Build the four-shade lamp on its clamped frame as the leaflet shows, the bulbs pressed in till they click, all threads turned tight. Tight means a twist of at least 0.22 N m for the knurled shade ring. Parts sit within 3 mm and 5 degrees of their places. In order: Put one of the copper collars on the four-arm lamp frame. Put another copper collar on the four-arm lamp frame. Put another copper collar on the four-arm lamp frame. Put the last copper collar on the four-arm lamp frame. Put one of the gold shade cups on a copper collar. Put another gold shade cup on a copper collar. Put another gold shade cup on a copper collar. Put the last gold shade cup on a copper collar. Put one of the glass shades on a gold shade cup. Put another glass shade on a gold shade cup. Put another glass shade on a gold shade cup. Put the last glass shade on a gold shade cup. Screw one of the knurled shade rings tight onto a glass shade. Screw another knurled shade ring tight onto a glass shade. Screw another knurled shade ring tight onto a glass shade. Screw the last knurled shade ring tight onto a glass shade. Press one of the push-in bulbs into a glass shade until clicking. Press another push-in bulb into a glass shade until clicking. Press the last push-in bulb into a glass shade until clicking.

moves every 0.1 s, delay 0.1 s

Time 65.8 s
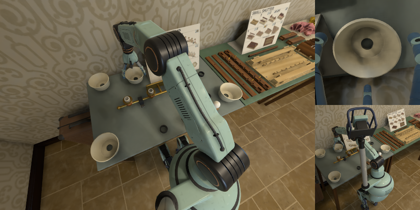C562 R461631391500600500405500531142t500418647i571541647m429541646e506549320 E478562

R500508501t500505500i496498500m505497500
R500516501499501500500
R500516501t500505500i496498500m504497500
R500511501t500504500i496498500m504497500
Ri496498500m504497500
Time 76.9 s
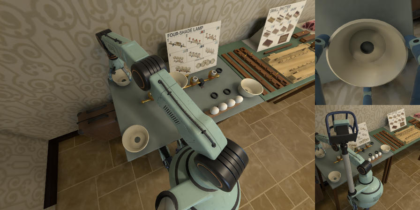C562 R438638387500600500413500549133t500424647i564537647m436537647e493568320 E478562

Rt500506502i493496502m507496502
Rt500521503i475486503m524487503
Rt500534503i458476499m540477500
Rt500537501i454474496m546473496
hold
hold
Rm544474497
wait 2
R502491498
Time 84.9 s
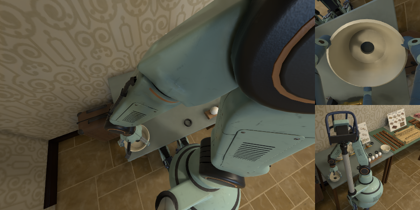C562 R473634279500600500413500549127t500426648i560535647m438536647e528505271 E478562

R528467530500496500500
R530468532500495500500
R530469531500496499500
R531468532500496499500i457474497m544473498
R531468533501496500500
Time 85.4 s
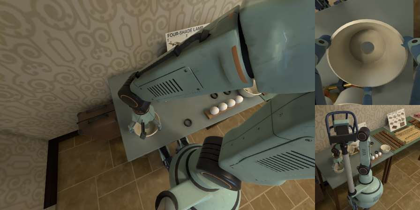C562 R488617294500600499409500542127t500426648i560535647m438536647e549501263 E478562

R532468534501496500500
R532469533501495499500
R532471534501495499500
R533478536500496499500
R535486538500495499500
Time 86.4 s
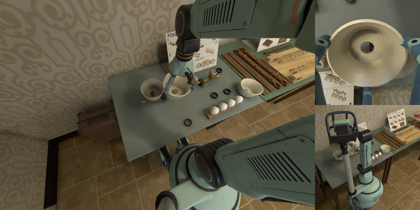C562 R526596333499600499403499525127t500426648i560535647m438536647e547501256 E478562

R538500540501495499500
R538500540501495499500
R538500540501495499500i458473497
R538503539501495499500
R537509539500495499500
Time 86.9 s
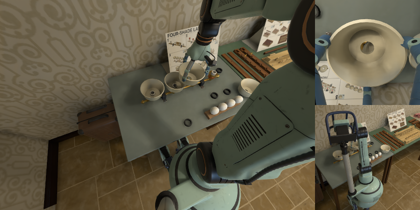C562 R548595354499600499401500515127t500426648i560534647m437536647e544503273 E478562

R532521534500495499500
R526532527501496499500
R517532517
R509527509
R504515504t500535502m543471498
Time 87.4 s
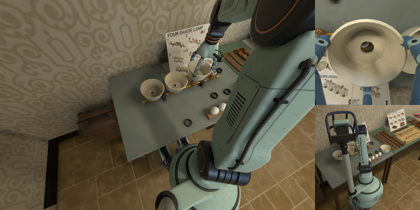C562 R563607370500600499400500508127t500426647i560534647m438535647e548510292 E478562

hold
hold
hold
R501503500
R501507500500499500500
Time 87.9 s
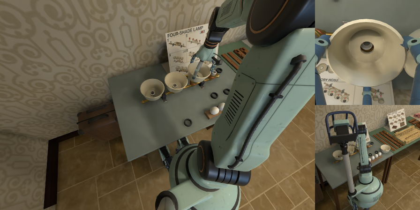C562 R564611371501600500400501508127t500426647i560534647m437535647e549511294 E478562

R501510500
R500511500
R500511500
R500510500i459472497
R500506500
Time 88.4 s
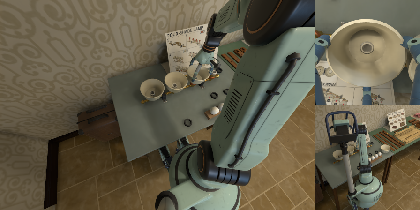C562 R565617371501600500400501507127t500426647i560534647m437535647e549513297 E478562

hold
hold
R500503500t500518503i479486502m522485503
Rt500501500i500500501m500500501
Rt500498500i502501500m498501500
R501500500t500497500i503502500m497502500
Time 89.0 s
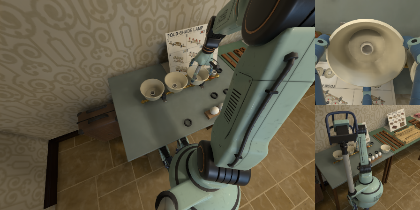C562 R565618371501600500400501507130t500424647i561534647m436535647e549513297 E478562

R503491500t500494500i507505500m494503500
R508480499t500494500i509506500m494504500
R521475497t500497500
R536478496i501501500
R547489496t500501500m501500500
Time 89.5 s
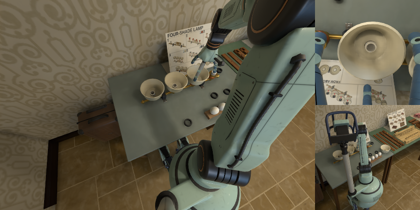C562 R569611370501600500400501507142t500417647i573542647m428541647e550511294 E478562

R552500495m501500500
R552508494500500500500
R551512494
R552514494
R551514495
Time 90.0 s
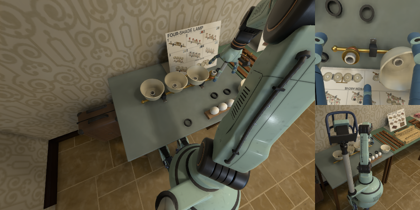C562 R597611367500600500400500507142t500418647i571541647m429541647e560514297 E478562

R552514495
R553514494
R552514494
R553515494
R551514495
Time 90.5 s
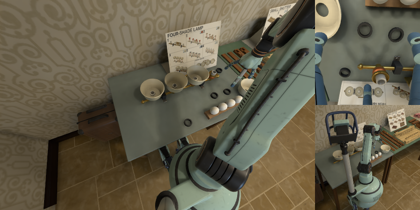C562 R626619363500600500400500507142t500418647i571541647m429541647e574521304 E478562

R552514495501501500500
R550514495
R548515494
R536517496
R522518498
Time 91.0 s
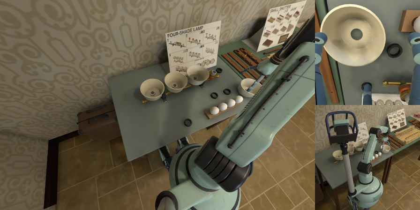C562 R654627360499600500400499508142t500418647i571541647m429541647e593533307 E478562

R510512499
hold
hold
hold
R500508500t500505500i496498500m504498500
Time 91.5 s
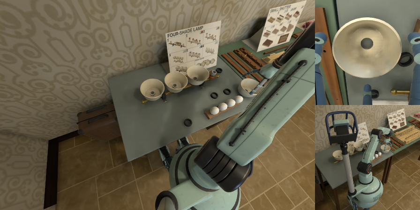C562 R660631359500600500400500508142t500418647i571541647m429541647e597537308 E478562

R501515500
R501515501500500499500t500504500m504498500
R500510501t500503500i497498500m503498500
Rt500503500i497498500m503498500
Rt500503500i497498500m503498500
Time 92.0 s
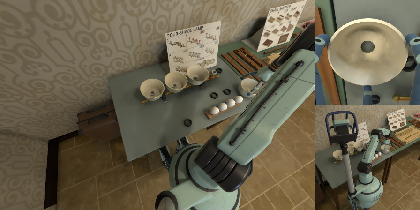C562 R660637359500600500400500507136t500424647i566538647m435538647e598539310 E478562

Ri501501500m499500500
Rt500510502i485491503m515491503
Rt500524503i466481503m533481502
Rt500535502i453473498m547473498
R500499500m545475498
R498492501
R493483503m544475498
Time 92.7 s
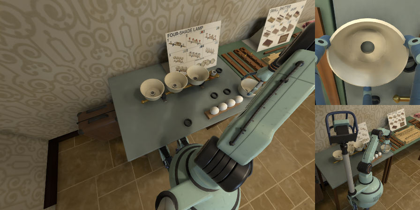C562 R660637359501600500400501508127t500427647i562535647m438535647e598539310 E478562

R482477507
R470474512
R461473516
R458475518
R459477518
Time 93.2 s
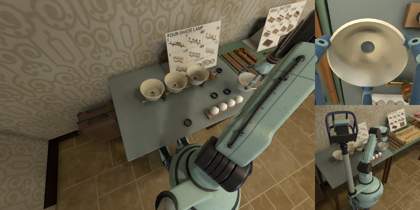C562 R648626364501600500400501508128t500427647i562536647m438535647e588532309 E478562

R458476518
R459476517
R459477517
R458478517
R457480518
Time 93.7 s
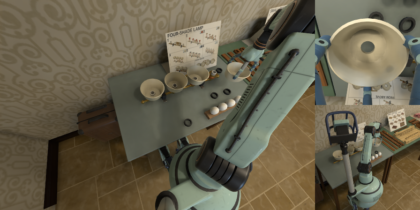C562 R625613374501600500400501508128t500427647i562536647m438535647e575524308 E478562

R456487518
R459495517
R467504514
R479510509
R490508504
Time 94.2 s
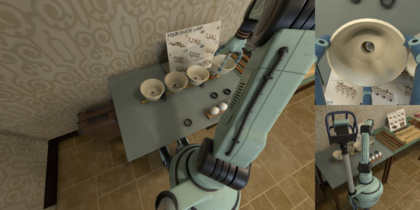C562 R603609384501600500400501508128t500427647i562536647m438535647e565523309 E478562

hold
hold
Ri457474499m544474498
R500500500
R500503500
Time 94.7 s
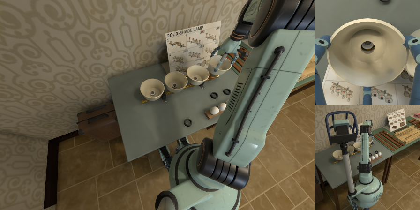C562 R600611385500600500400500508128t500427647i562535647m438535647e564523310 E478562

R501507499
R501510499
R500510500
R500510500
R500510500
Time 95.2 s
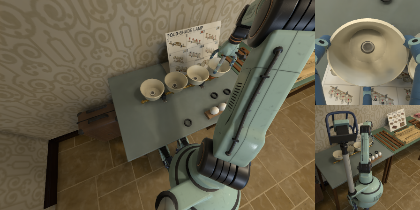C562 R600615385500600501400500508128t500427647i562535647m438535647e565524311 E478562

R500507500
hold
hold
R500502500t500517503i478487503m522487503
Rt500501500i500500501m500500501
Rt500498500i502501500m498501500
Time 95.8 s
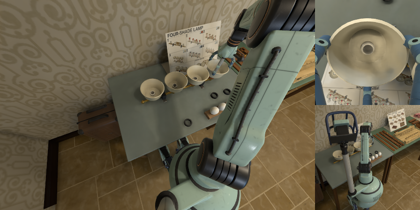C562 R601618385501600501400501508128t500427647i563535647m438535647e565525312 E478562

R500500500t500496500i503502500m497502500
R500495500t500492500i505503500m494503500
R500488500i506504500m494504500
R500480500499500500500t500497500i503503500
R500476500
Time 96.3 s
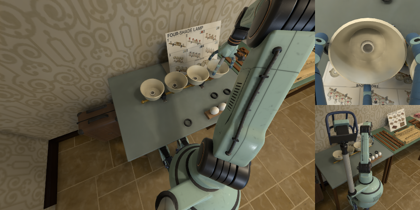C562 R600616385500600501400500508142t500418647i570540647m430540647e565524311 E478562

R501479500t500501500
R501484500500500501500
R500491500
hold
hold
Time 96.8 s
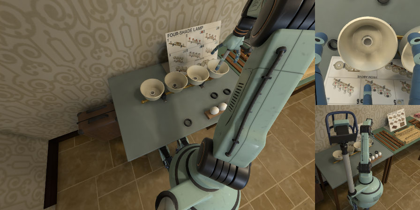C562 R601606385500600500400500508142t500418647i571541647m429541647e565522309 E478562

hold
B499498500
B496494500
B493488500
B489481501
B485476501
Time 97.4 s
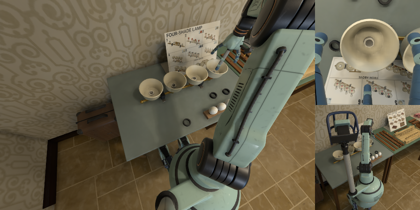C562 R601606385500600500400500508142t500418647i571541647m429541647e565522309 E478562

B483471501
B481468501
B480466501
B479466501
B480468501
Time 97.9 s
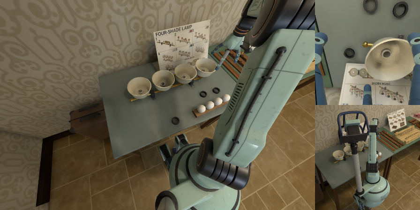C562 R600606385500600500400500508142t500418647i571541647m429541647e565522309 E478562

B481469501
B484472501
R499500501 B486476501
B489482500
B493488500
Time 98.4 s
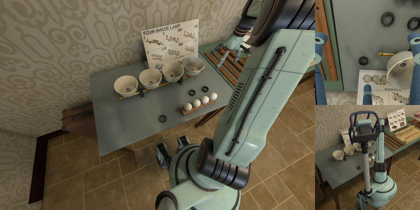C562 R600606385500600500400500508142t500418647i571541647m429541647e564523309 E478562

B497494500
hold
hold
hold
hold
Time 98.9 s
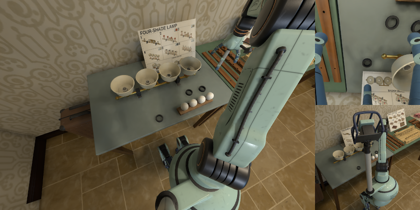C562 R600606385500600500400500508142t500418647i571541647m429541647e565523309 E478562

hold
R502491498t500508500i493496500m507496500
R505485493t500512500i490494500m511494500
R513495481500501500500t500511499
R521509469t500508499i492495499m508495499
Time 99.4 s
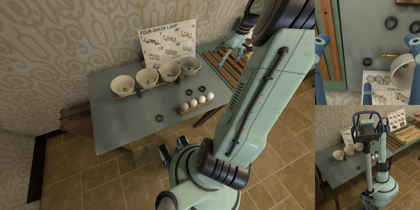C562 R602603383500600500400500508132t500426647i564537648m436537648e565521308 E478562

R524518462500502500500t500506499i492495499m508495499
R521521460500502500500t500505500i491495499m509495499
R511523459500503500500t500505500i490494500m510494500
R499524462500504499500t500507500i489494500m511494500
R479523478499504499500t500508500i489494500m511494500
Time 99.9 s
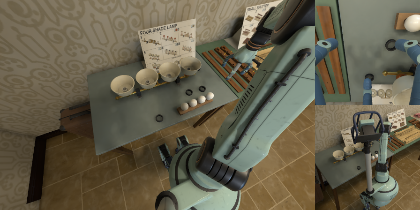C562 R611612363499600500401499511104t500437646i551530646m449529646e565515298 E478562

R463523495499503499500t500508500i490494500m510494500
R458524508499502500500t500508500i496497500m504497500
R459525514500502500500t500508500i496497500m504498500
R462529516500502500500t500508500
R469531515t500505500i498499500m502499500
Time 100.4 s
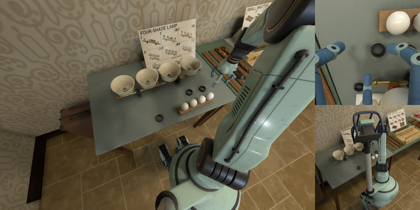C562 R593626361500600500401501517078t500449646i539523647m461523647e559514298 E478562

R480529510t500505500
R489524505t500502500i496498500m504497500
R496513502t500507499i490494498m510494498
Rt500501500i500501500m499500500
R500500500i503502500m497502500
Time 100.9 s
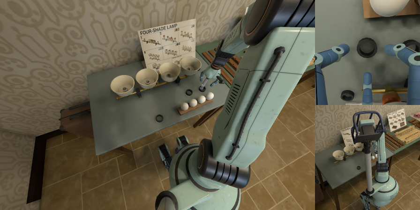C562 R584639366500600500402500518065t500457646i534519646m466519646e558520306 E478562

hold
R500502500500501500500t500504500i496498500m504498500
R501510499i496498500m504498500
R501518499t500505500i496498500
R501520500t500504500i496498500m504498500
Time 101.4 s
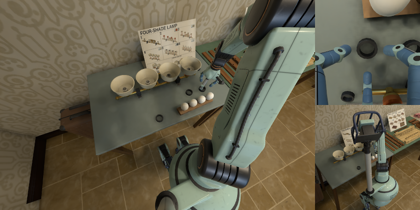C562 R584641366500600500402500519062t500460646i533520646m467519646e558520308 E478562

R500518499t500504500i496497500m504498500
R500513499t500504500m504498500
R500507500t500504500i497498500m504498500
R500503500t500504500i496498500m504498500
Rt500504500m503498500
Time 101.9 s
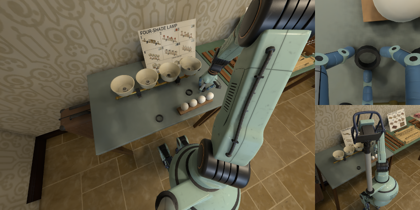C562 R584649366500600500402500519050t500467646i528516646m472517646e560524312 E478562

Rt500504500i496498500m504498500
Rt500500501i500499500m500499500
Rt500505499i493496498m507496498
Rt500511496i486492494m514492494
R500499500t500514494i482490492m518490492
R499491501
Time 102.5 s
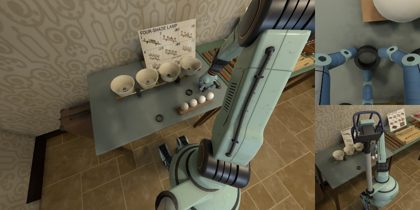C562 R584649366500600500402500519042t500470647i525514646m475515646e560524312 E478562

R499480501m516490493
R499467502500498500500
R498456503500495500500t500512496
R495450505500492500500
R493448507500489501500
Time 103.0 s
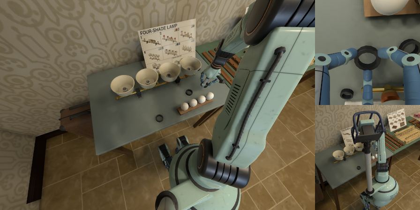C562 R583635367500600500401500515041t500471646i525514646m475515646e557518305 E478562

R488451512500482501500
R483455517500474500500
R476468523500464500500
R472483528500456501500
R469494531500452501500
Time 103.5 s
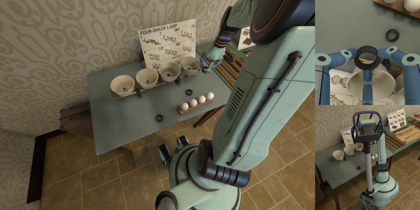C562 R575611375500600501404500473041t500471646i525514646m475515646e552514298 E478562

R470503529500454500500
R471518526500457500500
R475530523500463501500
R484532516501475501500
R491527508501486501500
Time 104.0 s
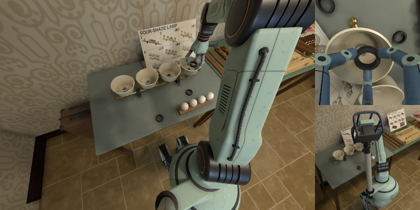C562 R560616390500600499455499411041t500471646i525514646m475515646e549522310 E478562

R497515503501494500500
R499505501
hold
hold
R501503500
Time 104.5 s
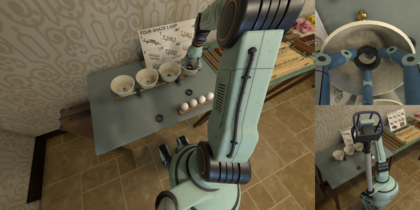C562 R557623392500600500467500405041t500471646i525514646m475515646e548525314 E478562

R501507499
R500508499
R500507500500504501500
R500504500500523500500
R500502500500544500500
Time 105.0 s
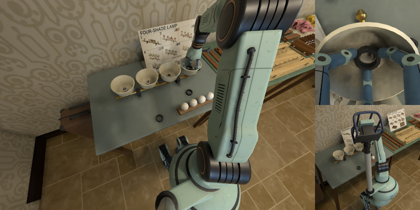C562 R557626392500600500465500406041t500471646i525514646m475515646e549526315 E478562

R500502500500553500500
R500502500500554500500i483492493
R500502500500556499500
R500502500499556500500
R500502500499556500500
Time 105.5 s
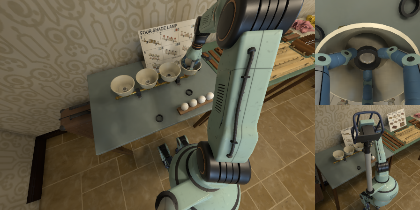C562 R557626392500600501404500473041t500471646i525514646m475515646e548526314 E478562

R500502500500556500500
R500502500500555499500
R500502500499555500500
R500502500499555500500
R500502500500555500500
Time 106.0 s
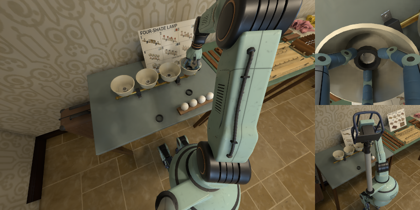C562 R557626392500600501429500571041t500471646i525514646m475515646e548526315 E478562

R500502500500555500500
R500502500499554500500
R500502500499556499500
R500502500500556499500
R500502500500555500500
